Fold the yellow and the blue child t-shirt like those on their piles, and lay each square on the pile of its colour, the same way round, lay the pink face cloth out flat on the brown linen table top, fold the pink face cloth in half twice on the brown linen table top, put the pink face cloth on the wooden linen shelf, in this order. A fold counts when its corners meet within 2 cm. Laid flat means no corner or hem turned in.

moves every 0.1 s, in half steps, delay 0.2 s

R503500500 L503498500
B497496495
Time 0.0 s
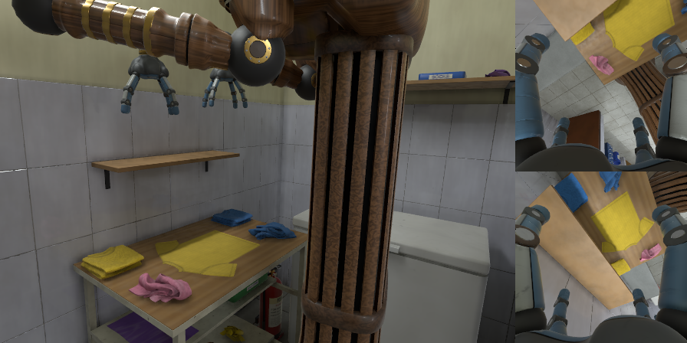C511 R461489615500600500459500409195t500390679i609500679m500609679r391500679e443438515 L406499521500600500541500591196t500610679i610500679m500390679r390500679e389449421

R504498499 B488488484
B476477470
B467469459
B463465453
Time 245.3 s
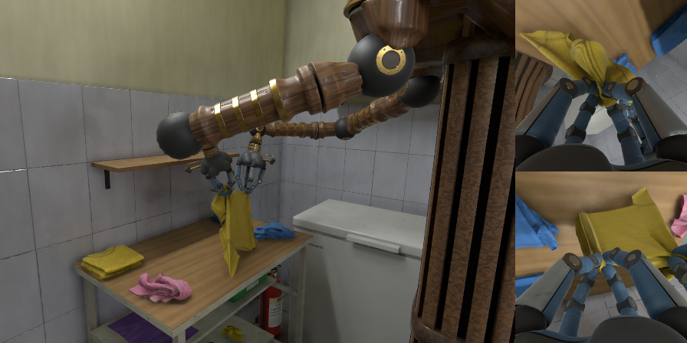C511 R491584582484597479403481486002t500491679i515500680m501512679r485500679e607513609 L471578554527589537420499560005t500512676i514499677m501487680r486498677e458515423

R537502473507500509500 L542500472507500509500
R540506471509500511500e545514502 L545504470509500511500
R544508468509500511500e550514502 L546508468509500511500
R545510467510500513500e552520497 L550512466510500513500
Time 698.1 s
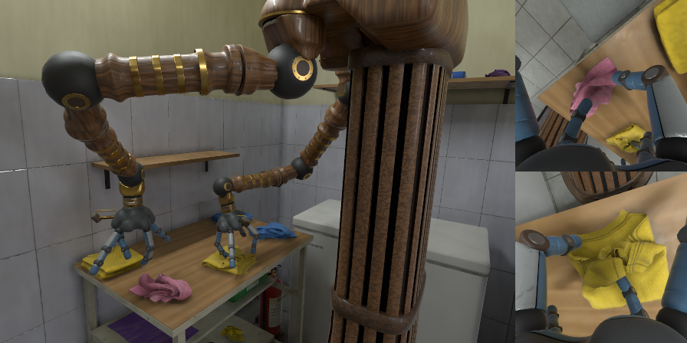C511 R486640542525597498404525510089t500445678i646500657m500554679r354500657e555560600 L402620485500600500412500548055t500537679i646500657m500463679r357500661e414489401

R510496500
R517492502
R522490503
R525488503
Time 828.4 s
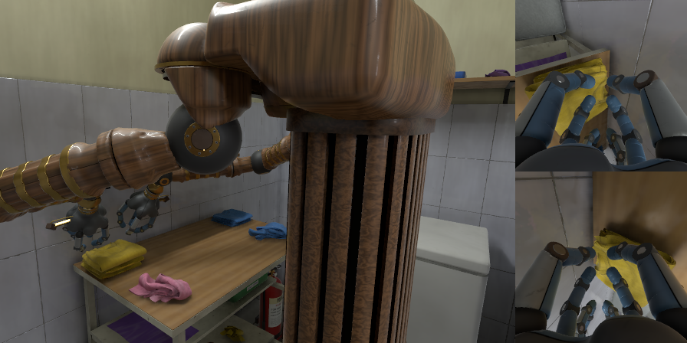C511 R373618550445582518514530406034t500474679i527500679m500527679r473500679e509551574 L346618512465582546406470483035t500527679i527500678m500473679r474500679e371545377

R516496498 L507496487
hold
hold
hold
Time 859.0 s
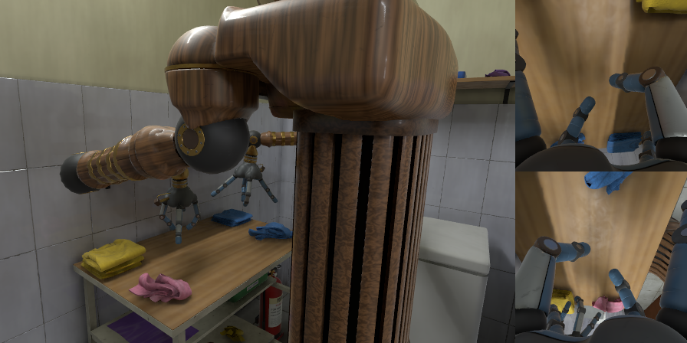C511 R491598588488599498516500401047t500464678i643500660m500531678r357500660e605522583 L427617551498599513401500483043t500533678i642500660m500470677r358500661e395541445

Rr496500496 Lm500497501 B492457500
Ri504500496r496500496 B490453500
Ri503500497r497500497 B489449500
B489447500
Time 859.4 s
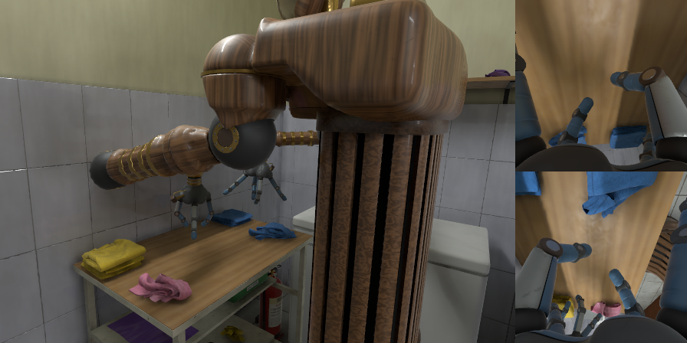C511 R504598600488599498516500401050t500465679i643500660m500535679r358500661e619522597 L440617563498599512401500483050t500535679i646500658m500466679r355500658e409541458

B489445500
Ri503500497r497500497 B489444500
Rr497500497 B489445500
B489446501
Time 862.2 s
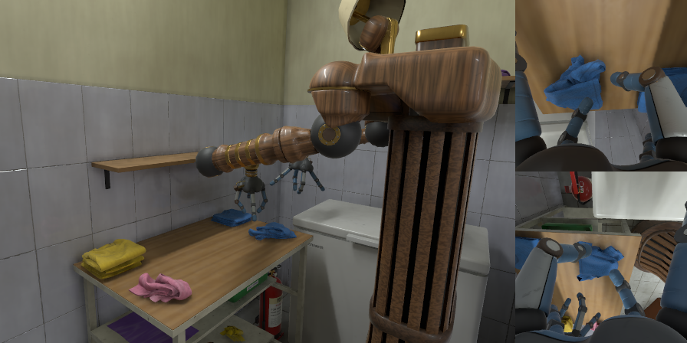C511 R557598649488599498517500401050t500465679i646500658m500535679r355500658e670521644 L497618615505600508400506493050t500535679i646500658m500465679r355500658e464543510

L521532514493526485500
L520536512493526485500
L516540510493526485500
L513542507493524488500
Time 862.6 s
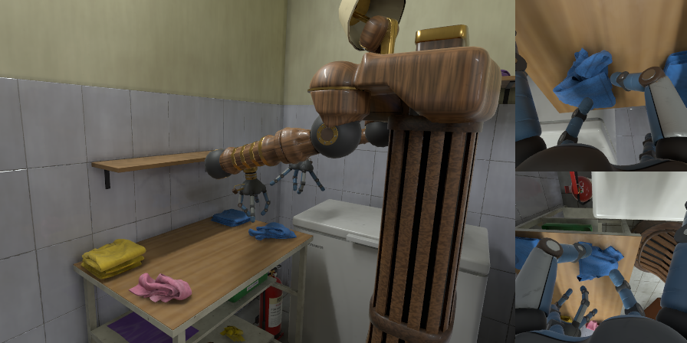C511 R557598649488599498517500401050t500465679i646500658m500535679r355500658e670521644 L502624620517598500402517513050t500535679i646500658m500465679r355500658e472546517

L512544503497514492500e536512530
L511544501500506497500
L506544498
L506540495
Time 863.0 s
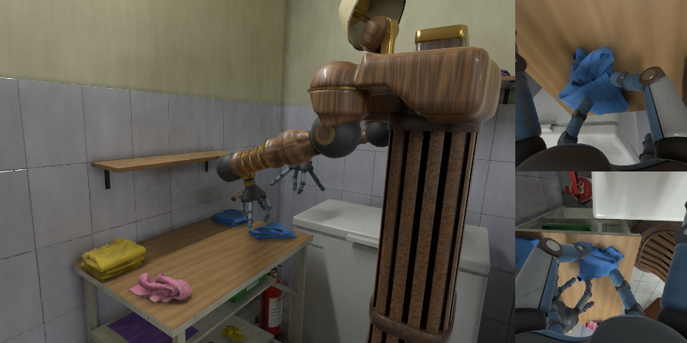C511 R557598650488599498517500401050t500465679i646500658m500535679r355500658e670521644 L505634621525597493407526526050t500535679i646500658m500465679r355500658e479550523

L502522496
hold
L500498497
hold
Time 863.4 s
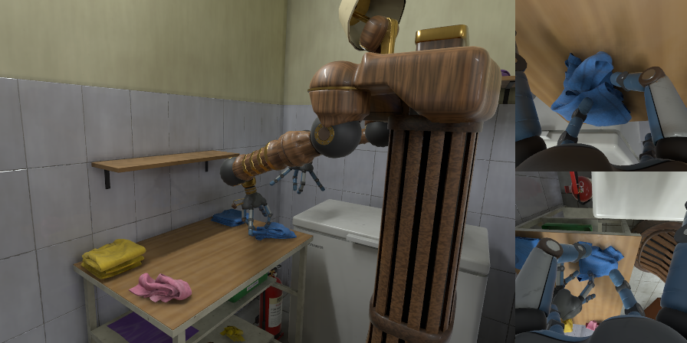C511 R557598649488599498517500401050t500465679i646500658m500535679r355500658e670521644 L506641621525597493407526526050t500535679i646500658m500465679r355500658e481553523

hold
hold
hold
L505498503t500498500m500502500
L510498513t500494500m500506500
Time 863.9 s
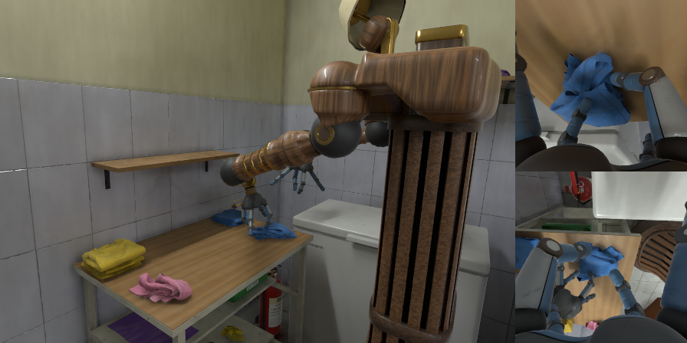C511 R557598649488599498517500401050t500465679i646500658m500535679r355500658e670521644 L506641621525597493407526526050t500535679i646500658m500465679r355500658e481553523

L512498516
L511498514t500494500m500506500
L508496507t500494500m500506500
L504496499t500494500m500506500
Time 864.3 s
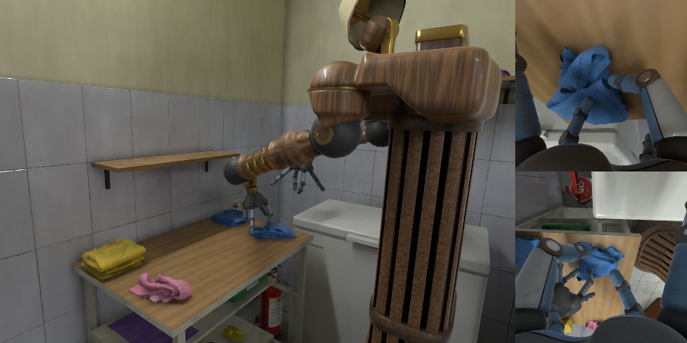C511 R557598650488599498517500401050t500465679i646500658m500535679r355500658e670521644 L509642625525597493407526526039t500529679i646500658m500471679r355500658e485552527

L503496495t500494500m500506500
L505498493t500494499m500507499
L505498493t500494499m500507499
Lt500494500m500506500
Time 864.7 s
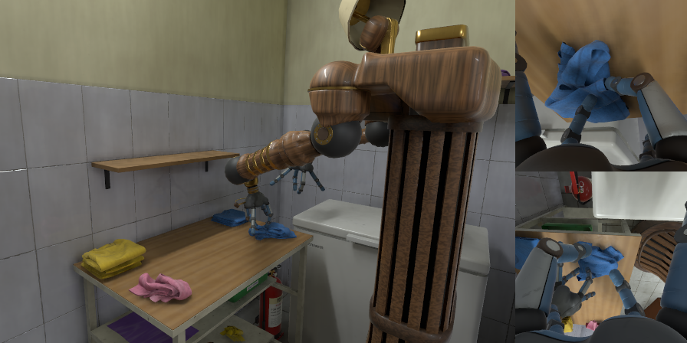C511 R557598649488599498517500401050t500465679i646500658m500535679r355500658e670521644 L509641625525597493407526526025t500521679i646500658m500477680r355500658e485552527

L505498496m500506500
L506498495t500495500m500506500
L505498493t500494500m500507499
L505496493m500507499
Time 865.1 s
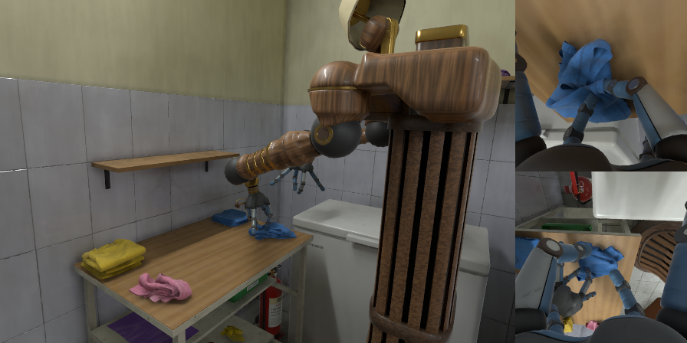C511 R557598650488599498517500401050t500465679i646500658m500535679r355500658e670521644 L510641625525597493407526526012t500515679i646500658m500484680r355500658e484553527

Lt500494500m500507499
L505498496t500493499m500507499
L503498495t500493499m500508500
hold
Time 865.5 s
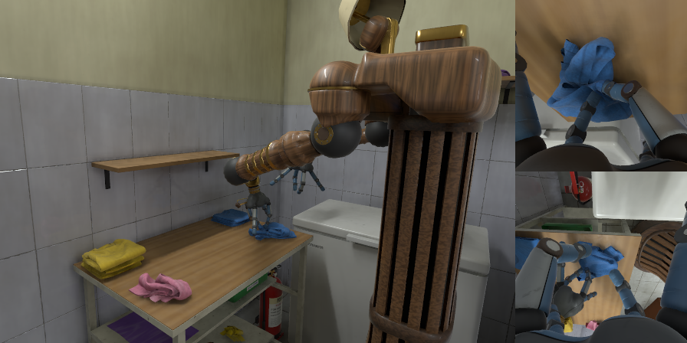C511 R557598649488599498517500401050t500465679i646500658m500535679r355500658e670521644 L511641624525597493407526526004t500511681i646500658m500488681r355500658e484553526

Lt500491495i499500501m500512493r502500501
Lt500487493i495500504m500518490r507500506
Lt500485492i491500507m500520489r508500506
Li492500507r508500506
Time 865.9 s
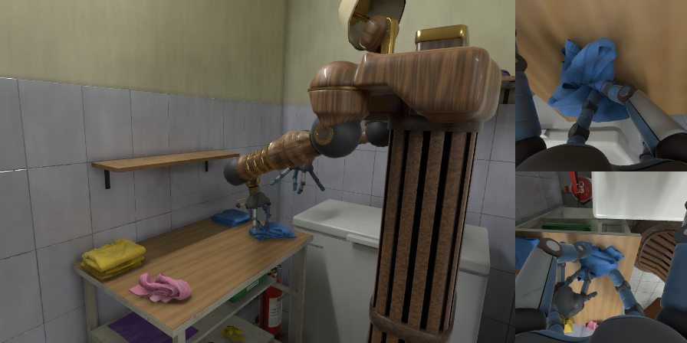C511 R557598649488599498517500401050t500465679i646500658m500535679r355500658e670521644 L511641624525597493407526526002t500510681i645500659m500488682r357500660e484553526

Li492500506r508500506
Li492500506r508500505
Li492500506r508500505
Li492500505r508500505
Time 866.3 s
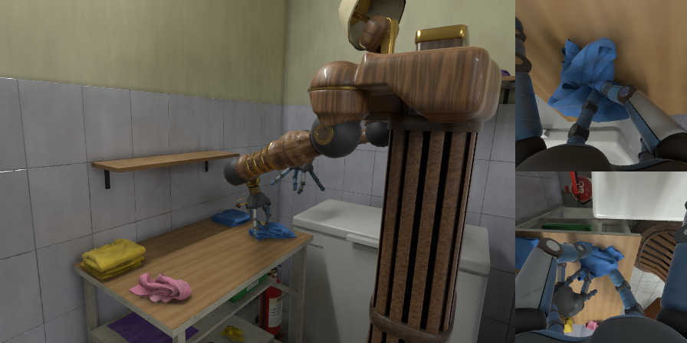C511 R557598649488599498517500401050t500465679i646500658m500535679r355500658e670521644 L511641624525597493407526526002t500510681i634500667m500489683r367500667e484553526

Lr508500505
Li497500502r508500505
Li496500502r509500504
L499488496i495500502r508500504
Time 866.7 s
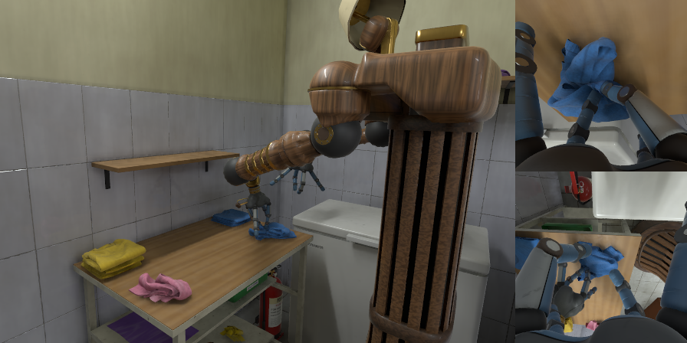C511 R557598649488599498517500401050t500465679i646500658m500535679r355500658e670521644 L511641624525597493407526526002t500510682i627500672m500489683r376500673e484553526

L496476495i498500501
L495472494i497500502e494482505
L495472494i495500502
L493472495i497500501
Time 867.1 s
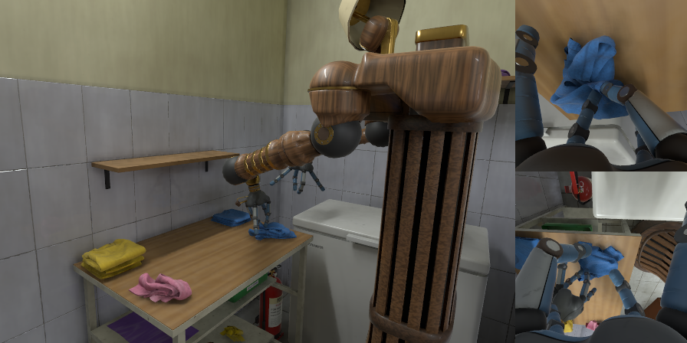C511 R557598649488599498517500401050t500465679i646500658m500535679r355500658e670521644 L511638623525597493407526526002t500510681i623500674m500489683r384500677e482551525

L495472494i499500500
L495472494i497500501
L495474494
L496484495
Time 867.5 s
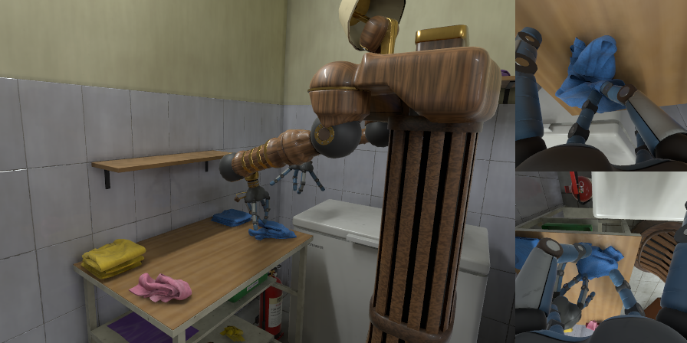C511 R557598649488599498517500401050t500465679i646500658m500535679r355500658e670521644 L509632623525597494407526526002t500510681i619500676m500489683r384500677e479548524

hold
hold
hold
hold
hold
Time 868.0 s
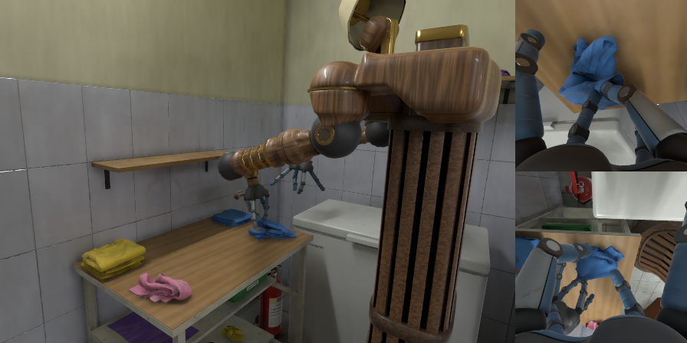C511 R557598650488599498517500401050t500465679i646500658m500535679r355500658e670521644 L509630623525597493407526526002t500510681i616500677m500489683r384500677e479548524

L498480494500500503500
L498462491499500506500
L496452488499500506500
L496448485499500506500e488470502
L493442485499500508500e487464500
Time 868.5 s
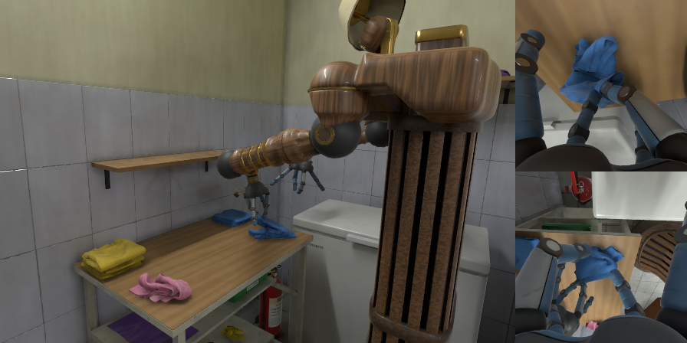C511 R557598650488599498517500401050t500465679i646500658m500535679r355500658e670521644 L508625622522597493406523526002t500510682i616500677m500489683r384500677e476545523

L491440482499500508500e486466498
L490438477498502507500e486466498
L489436476496502508500e488464497
L487436474499500508500e484464492
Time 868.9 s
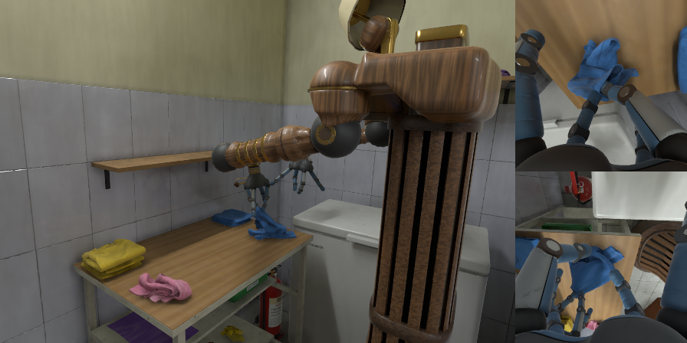C511 R557598649488599498517500401050t500465679i646500658m500535679r355500658e670521644 L506613619517598493405518526002t500510682i616500677m500489683r384500677e472537521

L486436470501500507500e480466488
L483436465499500506500e478468482
L480438462501500504500e475470479
L479438461502500503500
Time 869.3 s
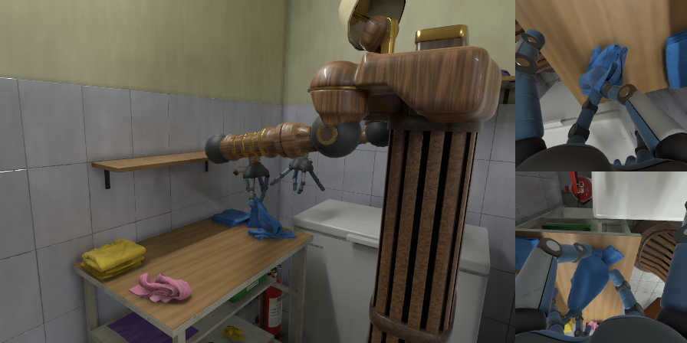C511 R557598649488599498517500401050t500465679i646500658m500535679r355500658e670521644 L503599613510599493404512526002t500510682i616500677m500489683r384500677e466529516

L476438457502500503500
L476440453
L476442450500500503500
L473444450501500504500e474468464
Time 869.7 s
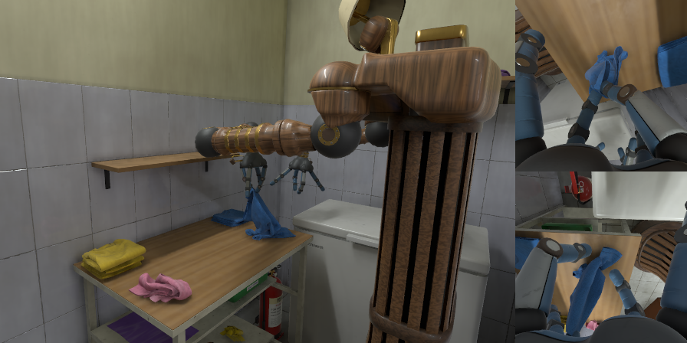C511 R557598649488599498517500401050t500465679i646500658m500535679r355500658e670521644 L498585605507600495404508526002t500510682i616500677m500489683r384500677e458523508

L473448447501502504500e473466460
L472450446502502503500
L472454446501500502500
L472458448500500503500e476468457
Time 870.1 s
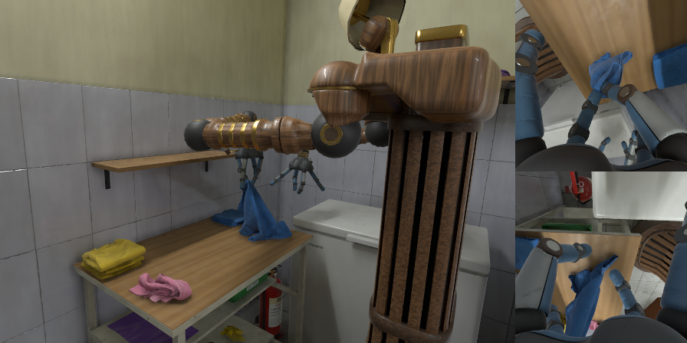C511 R557598649488599498517500401050t500465679i646500658m500535679r355500658e670522644 L492574594504600497404505527002t500510682i616500677m500489683r384500677e452517497

L473462450501500504500e480446455
L476466450e481454454
L478470453501500502500e485474458
L479474458e488488466
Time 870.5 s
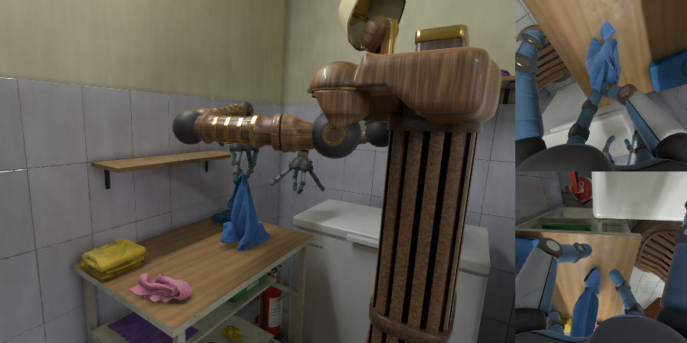C511 R557598649488599498517500401050t500465679i646500658m500535679r355500658e670521644 L486565583501600499404501527002t500510682i616500677m500489683r384500677e446508486

L481478464e492490473
L488488479500500500500
hold
L502498496
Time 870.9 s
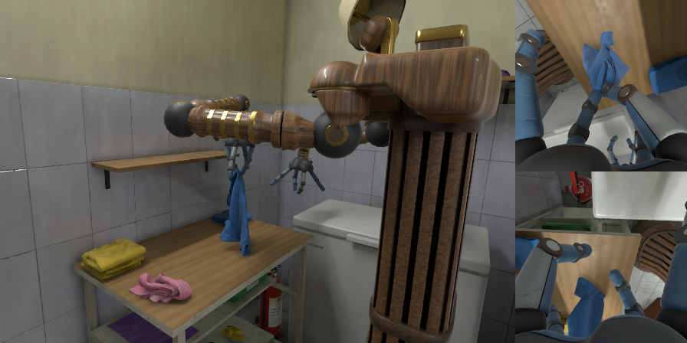C511 R557598649488599498517500401050t500465679i646500658m500535679r355500658e670522644 L481560575501600500404501527002t500510682i616500677m500489683r384500677e444506478

L502498496498500501500
hold
hold
L500498497
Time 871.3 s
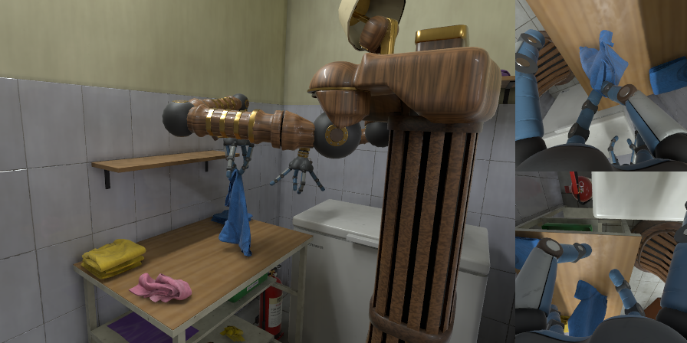C511 R557598650488599498517500401050t500465679i646500658m500535679r355500658e670522644 L481560575500600499404500527002t500510682i616500677m500489683r384500677e444505479

hold
hold
hold
hold
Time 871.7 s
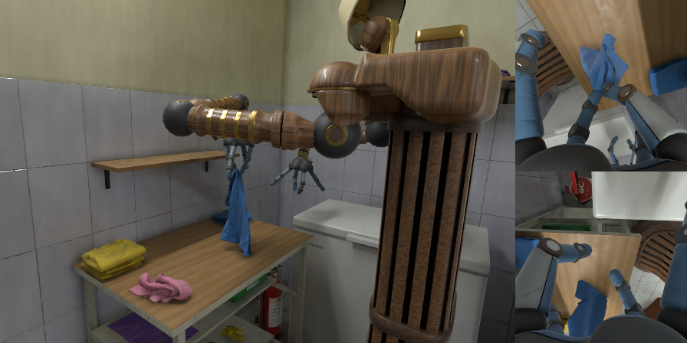C511 R557598649488599498517500401050t500465679i646500658m500535679r355500658e670522644 L481560575500600499404500527002t500510682i616500677m500489683r384500677e444505479

hold
hold
hold
hold
hold
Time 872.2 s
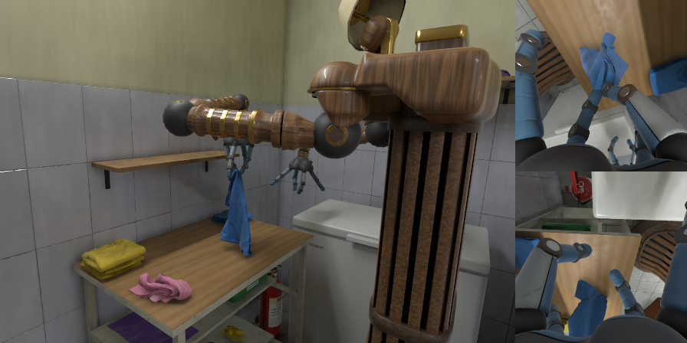C511 R557598649488599498517500401050t500465679i646500658m500535679r355500658e670522644 L481560575500600499404500527002t500510682i616500677m500489683r384500677e444505479

hold
hold
hold
hold
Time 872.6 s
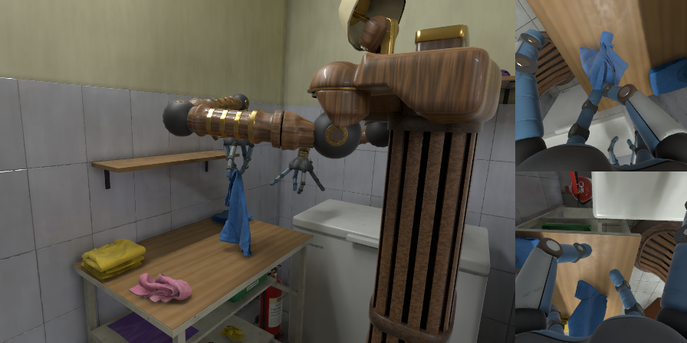C511 R557598649488599498517500401050t500465679i646500658m500535679r355500658e670522644 L481560575500600499404500527002t500510682i616500677m500489683r384500677e444505479

hold
hold
hold
hold
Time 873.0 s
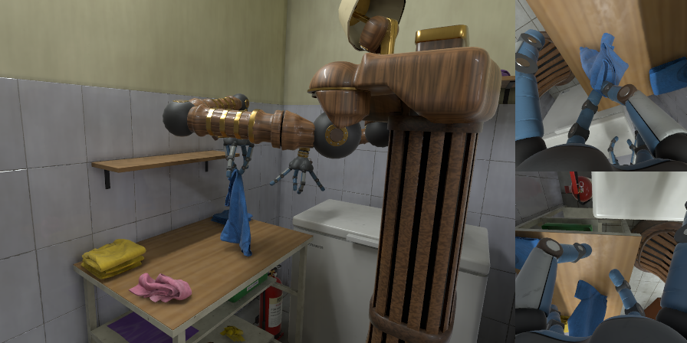C511 R557598649488599498517500401050t500465679i646500658m500535679r355500658e670522644 L481560575500600499404500527002t500510682i616500677m500489683r384500677e444505479

hold
hold
hold
hold
hold
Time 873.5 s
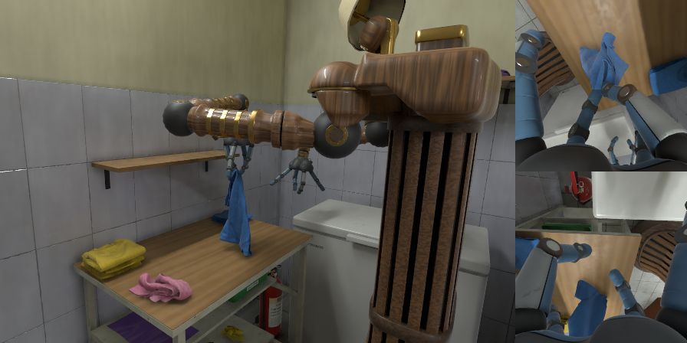C511 R557598649488599498517500401050t500465679i646500658m500535679r355500658e670522644 L481560575500600499404500527002t500510682i616500677m500489683r384500677e444505479

hold
hold
hold
hold
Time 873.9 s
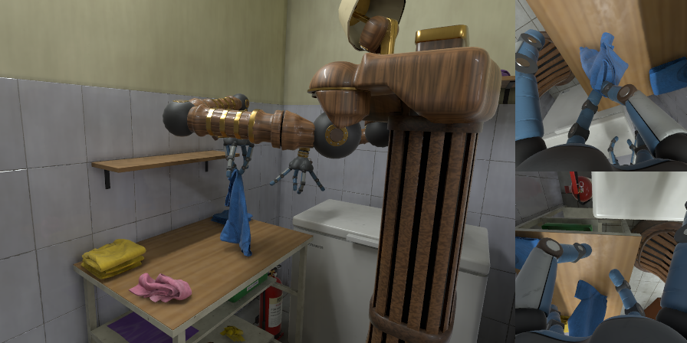C511 R557598649488599498517500401050t500465679i646500658m500535679r355500658e670522644 L481560575500600499404500527002t500510682i616500677m500489683r384500677e444505479

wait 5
L501496494502494499500
L501494494503486498500
L499492493502484496500
L499492493502484496500
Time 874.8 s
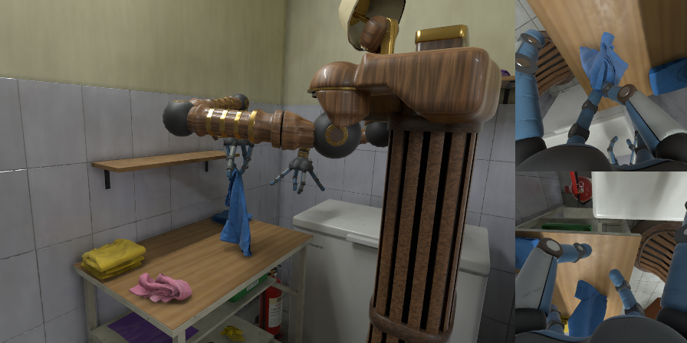C511 R557598650488599498517500401050t500465679i646500658m500535679r355500658e670522644 L481560574501600500403501524002t500510682i616500677m500489683r384500677e444506478

L499492493503482495500
L499492493503480495500
L498492491503480495500
L501492492503480495500
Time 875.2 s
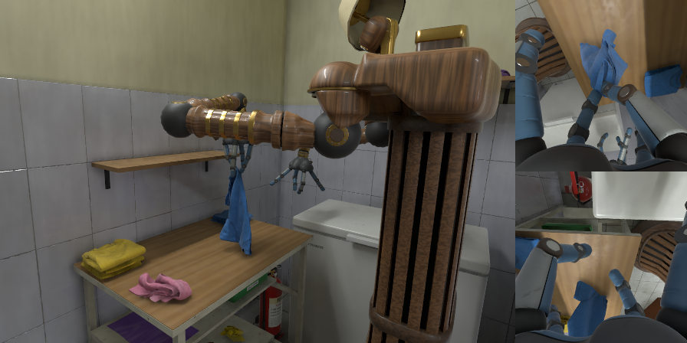C511 R557598649488599498517500401050t500465679i646500658m500535679r355500658e670522644 L481558574504600502401504510002t500510682i616500677m501489683r384500677e443507475

L501490492503478495500
L498490491503476495500e496500485
L500492490502476493500e497496487
L500492490502476493500
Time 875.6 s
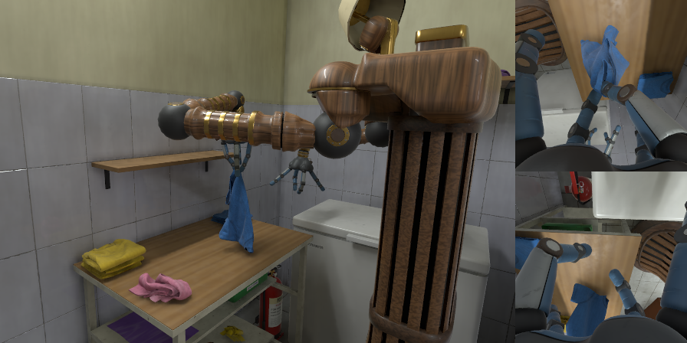C511 R557598649488599498517500401050t500465679i646500658m500535679r355500658e670521644 L481557573507600506401508494001t500510682i616500677m501489683r384500677e442507472

L498492491505474493500
L500490490505472493500
L498490488504472492500
L498490488504472492500
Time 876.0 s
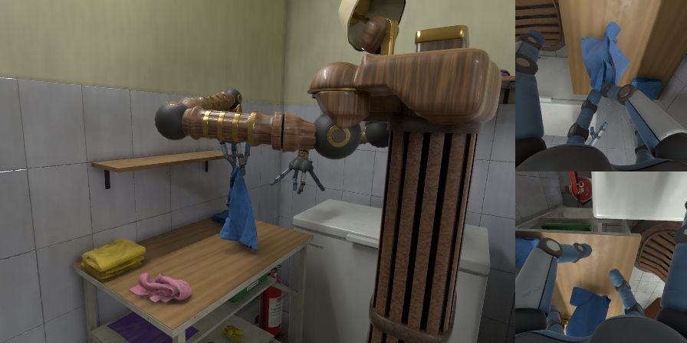C511 R557598650488599498517500401050t500465679i646500658m500535679r355500658e670522644 L481555572511599510404513474001t500510681i616500677m501489683r384500677e441508467

L500492490504472492500
L500494490504472492500
L498494488504470492500e496504475
L498492488504470492500e497498477
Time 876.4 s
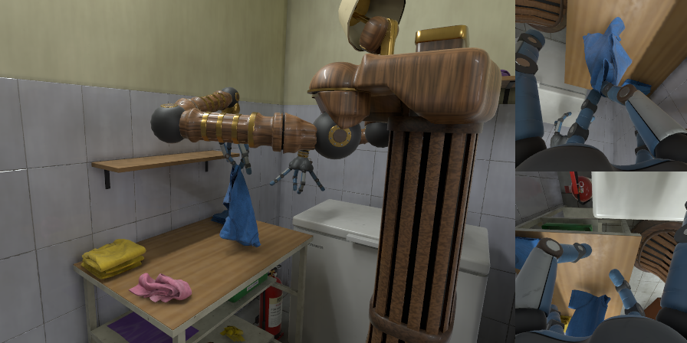C511 R557598649488599498517500401050t500465679i646500658m500535679r355500658e670522644 L481553570514598515413519455001t500509681i616500677m502489683r384500677e440510462

L498494488503470490500
L498494488502470486500
L497494487502472483500
L496496485502472483500
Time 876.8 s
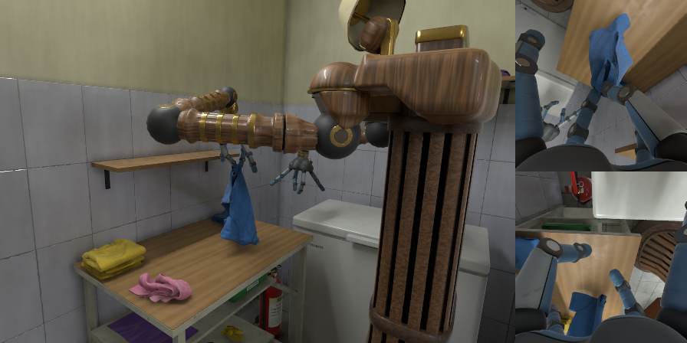C511 R557598649488599498517500401050t500465679i646500658m500535679r355500658e670522644 L480552569516596521428526436001t500509681i616500677m503489683r384500677e439511456

L497494487502472483500
L499494486502472483500
L499496486501472482500e499516470
L497496487501472482500e500514474
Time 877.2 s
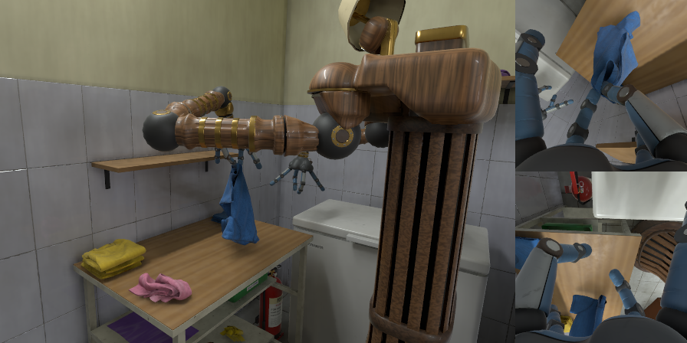C511 R557598649488599498517500401050t500465679i646500658m500535679r355500658e670522644 L480551567523594527448535422001t500509681i616500677m503489683r384500677e439516450

L496496485502470483500
L497496487502470483500
L496494485501472482500
L496498485501472482500
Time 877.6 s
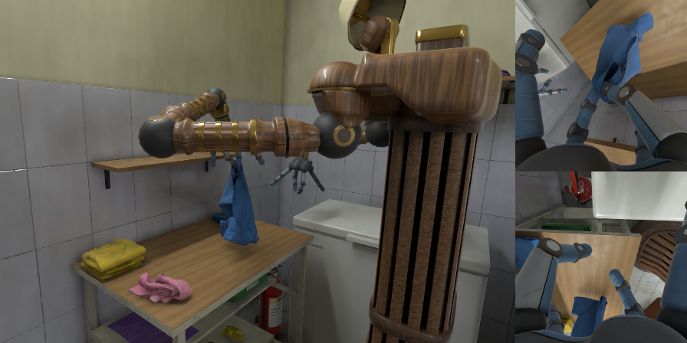C511 R557598649488599498517500401050t500465679i646500658m500535679r355500658e670522644 L479551564528590533472541413001t500509681i616500677m504489683r384500677e439519443

L497498487502472483500
L498498488502472483500
L496498488502472483500e505514471
L496498488501472482500
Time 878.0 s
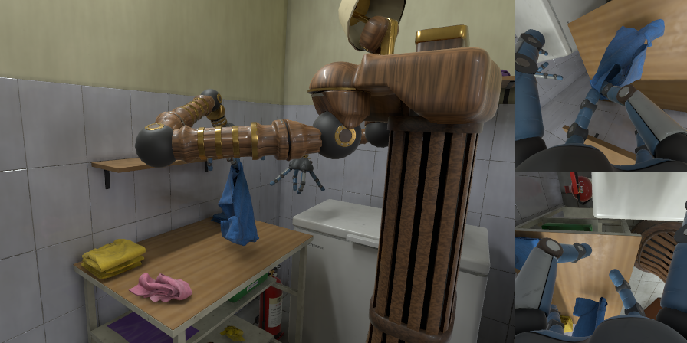C511 R557598649488599498517500401050t500465679i646500658m500535679r355500658e670522644 L479550563532586541497544410000t500509681i616500677m504489683r384500677e440524436

L496498488499476480500
L497500490500478477500
L495500491499480476500
L495500491499482476500
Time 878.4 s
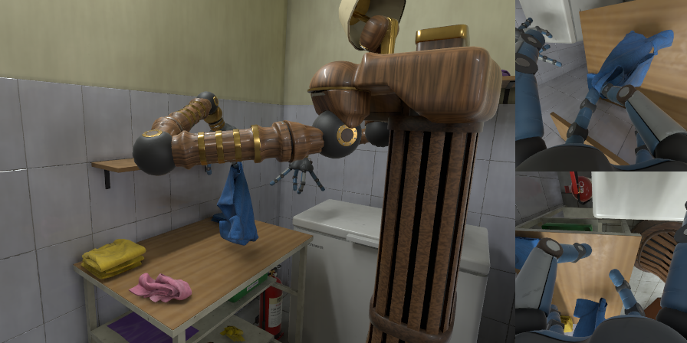C511 R557598649488599498517500401050t500465679i646500658m500535679r355500658e670522644 L478550561535581547521542412000t500508681i616500677m505489683r384500677e441529429

L495500491499482476500
L495500491498480478500
L498498491498482478500
L498498491500482477500e509522483
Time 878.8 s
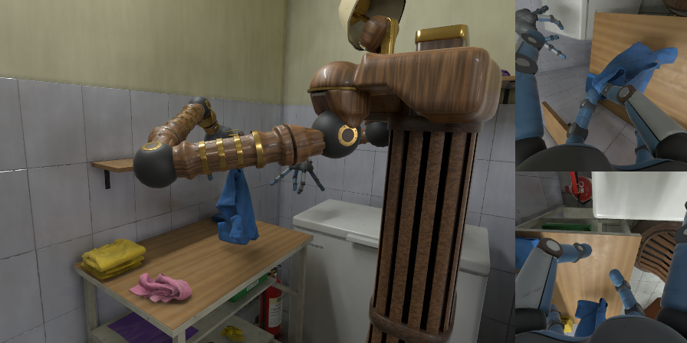C511 R557598649488599498517500401050t500465679i646500658m500535679r355500658e670522644 L477550560542574552542535416000t500508681i616500677m505489683r384500677e443535425

L497500492498482478500
L498500491499484480500
L498500491499484480500
L497500492499484480500
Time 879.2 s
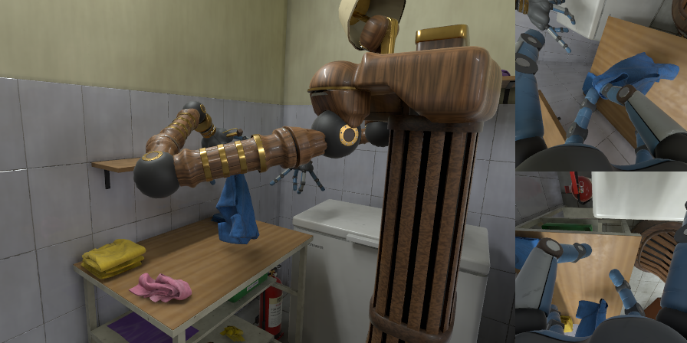C511 R557598649488599498517500401050t500465679i646500658m500535679r355500658e670522644 L476550559546568557558526423000t500508681i616500677m505489683r384500677e445540420

L497500492499486483500
L497500492499486483500
L499498493499486483500
L501498494499486483500
